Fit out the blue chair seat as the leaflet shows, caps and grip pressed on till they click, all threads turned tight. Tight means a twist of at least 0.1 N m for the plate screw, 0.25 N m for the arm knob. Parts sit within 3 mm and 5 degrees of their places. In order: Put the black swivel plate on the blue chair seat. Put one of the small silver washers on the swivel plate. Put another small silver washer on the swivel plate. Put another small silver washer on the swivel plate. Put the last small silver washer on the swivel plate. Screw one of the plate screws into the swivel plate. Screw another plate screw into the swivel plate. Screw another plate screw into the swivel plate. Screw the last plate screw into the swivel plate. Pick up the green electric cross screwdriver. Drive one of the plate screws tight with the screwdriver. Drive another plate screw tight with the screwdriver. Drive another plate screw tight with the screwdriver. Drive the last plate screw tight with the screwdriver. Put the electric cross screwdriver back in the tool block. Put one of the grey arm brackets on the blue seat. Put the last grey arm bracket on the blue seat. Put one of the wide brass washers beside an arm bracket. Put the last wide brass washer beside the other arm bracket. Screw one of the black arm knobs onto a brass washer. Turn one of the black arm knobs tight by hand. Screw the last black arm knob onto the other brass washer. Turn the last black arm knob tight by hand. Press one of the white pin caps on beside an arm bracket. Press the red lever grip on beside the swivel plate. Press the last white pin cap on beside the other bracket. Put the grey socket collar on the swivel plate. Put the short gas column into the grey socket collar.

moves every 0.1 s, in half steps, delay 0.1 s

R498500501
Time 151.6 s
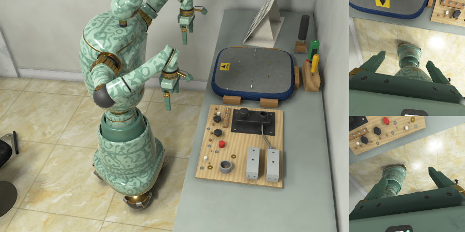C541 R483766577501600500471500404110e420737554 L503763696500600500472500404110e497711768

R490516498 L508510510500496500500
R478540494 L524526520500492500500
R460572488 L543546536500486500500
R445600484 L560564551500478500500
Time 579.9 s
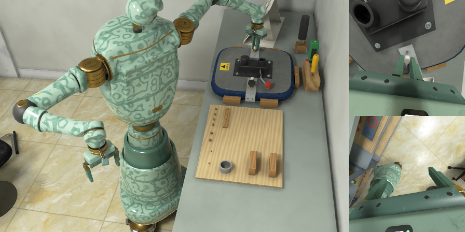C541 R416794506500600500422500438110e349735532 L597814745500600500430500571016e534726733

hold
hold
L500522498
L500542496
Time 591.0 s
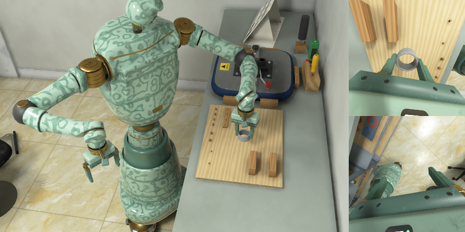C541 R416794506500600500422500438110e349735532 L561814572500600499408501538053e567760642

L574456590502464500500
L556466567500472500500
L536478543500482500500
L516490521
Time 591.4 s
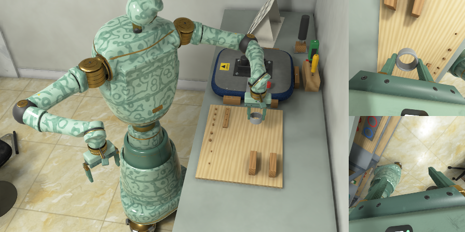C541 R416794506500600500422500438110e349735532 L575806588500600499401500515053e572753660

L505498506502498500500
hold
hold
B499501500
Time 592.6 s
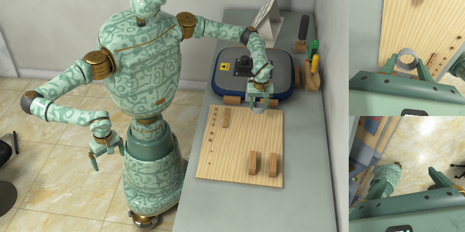C541 R419794522500600500422500438110e352735546 L580805605500600500401500514053e576752676

B470537500
B468540500
B467541499
B466542500
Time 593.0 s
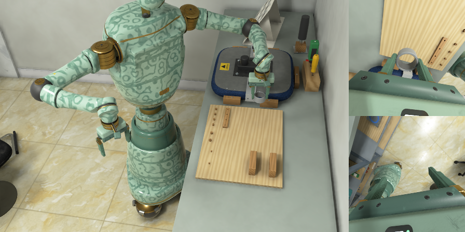C541 R425794545500600500422500438110e357735571 L585805628500600500401500514053e582752700

B465544500
B464544500
B465544499
B466543499
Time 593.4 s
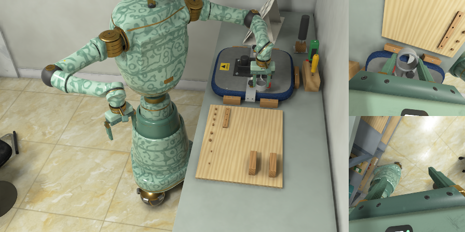C541 R429794566500600500422500438110e361735589 L589805648500600500401500514053e585752718

B467541500
B468538500
B470537500
B473534500
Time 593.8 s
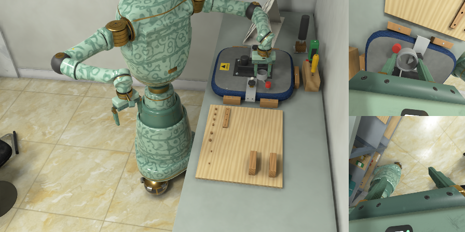C541 R434794587500600500422500438110e366735611 L594805670500600500401500514053e590752740

B476530500
B479526500
B482523499
B486518500
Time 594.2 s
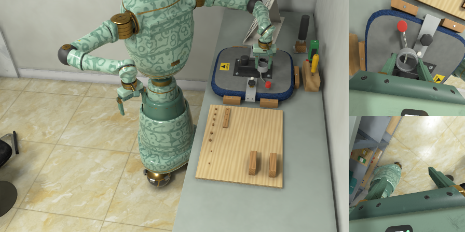C541 R437794603500600500422500438110e370735627 L598805685500600500401500514053e594752756

B489514500
B493509500
hold
hold
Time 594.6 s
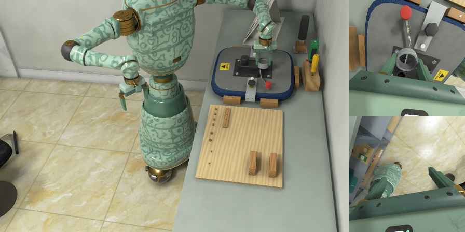C541 R439794609500600500421500438110e371735635 L599805692500600500401500514053e596752764

hold
hold
hold
hold
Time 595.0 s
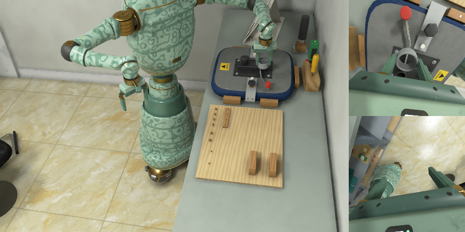C541 R439794609500600500421500438110e371735635 L599805691500600500401500514053e596752764

hold
L504500520500494500500
L508500541500486500500
L510500561500478500500
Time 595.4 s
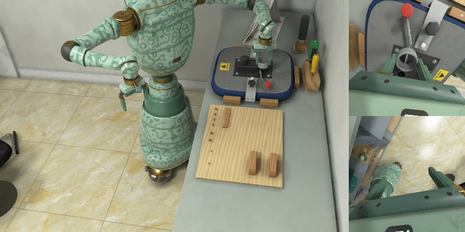C541 R439794609500600500421500438110e371735635 L600805695500600500400500510053e596751768

L511500571500474500500
L510502563500478502500
L509500549500484502500
L507500527500490500500
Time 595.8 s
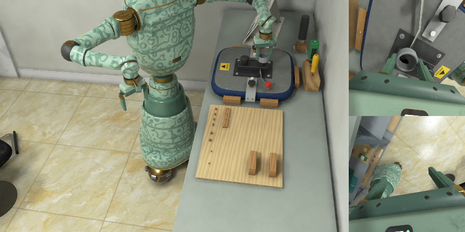C541 R439794609500600500421500438110e371735635 L602805707500600500400500495053e596749778

hold
hold
hold
hold
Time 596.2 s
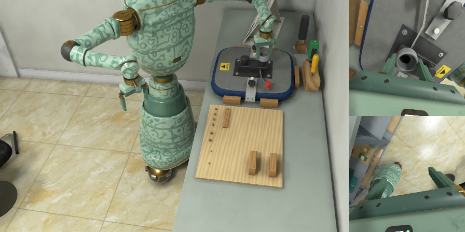C541 R439794609500600500421500438110e371735635 L603806709500600500400500492053e595748782

L498504516
L497512530
L497518528
L498520516502500502500
